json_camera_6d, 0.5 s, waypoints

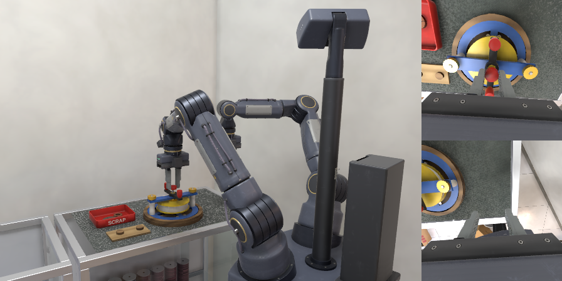R 57 102 1383, -2 98 18, 84 -8 53, 50. L -139 166 1327, -1 98 18, 84 -9 53, 25. Base. Camera 516, 1 -98 -18
{"right": {"position": [0.057, 0.102, 1.383], "rotation": [-0.538, -0.159, 0.828, 0.843, -0.083, 0.532], "gripper": 0.050}, "left": {"position": [-0.139, 0.166, 1.327], "rotation": [-0.540, -0.155, 0.827, 0.842, -0.085, 0.533], "gripper": 0.025}, "base": [0.000, 0.000, 0.000]}

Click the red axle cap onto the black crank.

{"right": {"position": [0.058, 0.102, 1.383], "rotation": [-0.539, -0.160, 0.827, 0.842, -0.084, 0.532], "gripper": 0.050}, "left": {"position": [-0.140, 0.174, 1.328], "rotation": [-0.540, -0.155, 0.827, 0.842, -0.087, 0.533], "gripper": 0.000}, "base": [0.000, 0.000, 0.000]}
